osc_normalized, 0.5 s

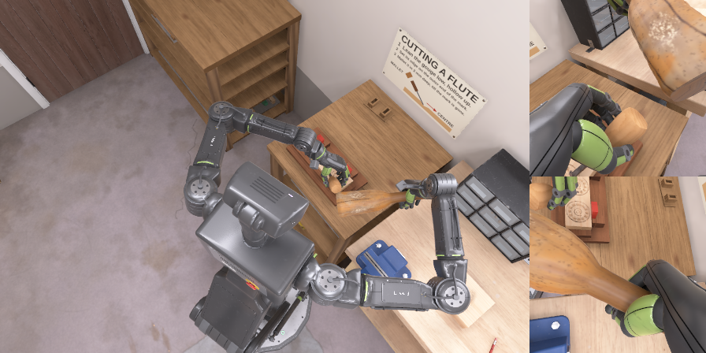R 441 -294 1069, -37 -16 -92, 73 56 -39, 0, tips 14 47 120, 21 45 123, 5 43 121, -13 47 122, -27 47 108. L 407 -58 1002, -29 -27 -92, -63 77 -3, 32, tips 15 -23 124, 22 -71 125, 4 -70 125, -12 -66 121, -27 -67 109. Base. Camera -173 -203 2278, 33 26 -91, 59 -81 -2

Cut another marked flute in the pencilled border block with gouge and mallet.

[0.048, 0.026, -0.063, -0.012, -0.026, -0.047, 1.00, 0.000, 0.000, 0.000, 0.000, 0.000, 0.000, 0.000, 0.000, 0.000, 0.000, 0.000, 0.000, 0.000, 0.000, 0.000, -0.011, -0.012, -0.067, 0.000, 0.000, 0.000, 0.64, 0.000, 0.000, 0.000, 0.000, 0.000, 0.000, 0.000, 0.000, 0.000, 0.000, 0.000, 0.000, 0.000, 0.000, 0.000, 0.000, 0.000, 0.000]
